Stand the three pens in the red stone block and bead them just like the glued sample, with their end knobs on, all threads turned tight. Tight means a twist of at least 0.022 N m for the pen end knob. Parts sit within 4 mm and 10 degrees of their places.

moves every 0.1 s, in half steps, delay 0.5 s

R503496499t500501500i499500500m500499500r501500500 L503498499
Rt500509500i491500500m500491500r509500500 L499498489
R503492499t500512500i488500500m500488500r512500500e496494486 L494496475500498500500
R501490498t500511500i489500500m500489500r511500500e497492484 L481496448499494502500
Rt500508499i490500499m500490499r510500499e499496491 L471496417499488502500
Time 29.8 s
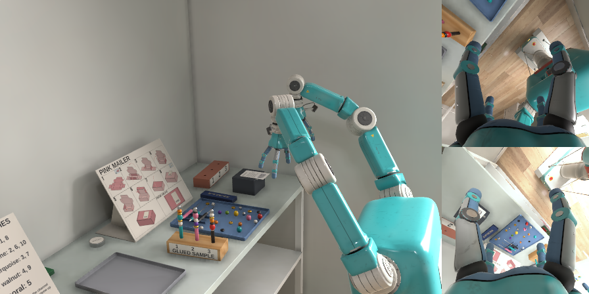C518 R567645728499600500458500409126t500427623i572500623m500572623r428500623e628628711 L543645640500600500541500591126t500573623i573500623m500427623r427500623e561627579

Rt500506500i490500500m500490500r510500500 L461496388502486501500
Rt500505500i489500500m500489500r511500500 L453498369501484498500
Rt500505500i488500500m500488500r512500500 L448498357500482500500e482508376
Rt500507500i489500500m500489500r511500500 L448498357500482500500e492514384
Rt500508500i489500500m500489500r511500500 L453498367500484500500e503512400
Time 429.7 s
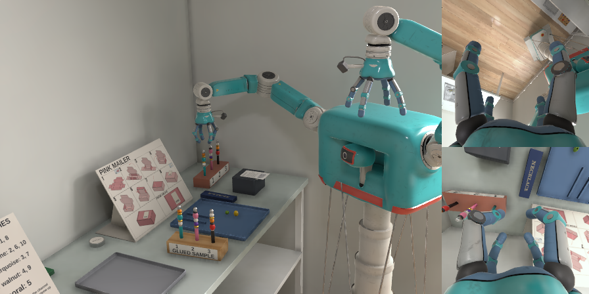C518 R475656766500600500412500452050t500469623i532500623m500532623r468500623e544602786 L594576558499600500424499565126t500573623i573500623m500427623r427500623e657558568

hold
hold
hold
hold
hold
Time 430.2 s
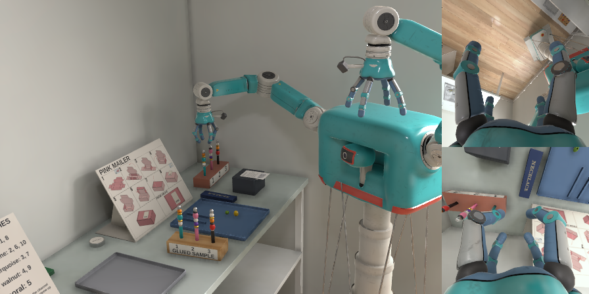C518 R475656766500600500412500452050t500469623i532500623m500532623r468500623e544602786 L594576558499600500424499565126t500573623i573500623m500427623r427500623e657558568

done
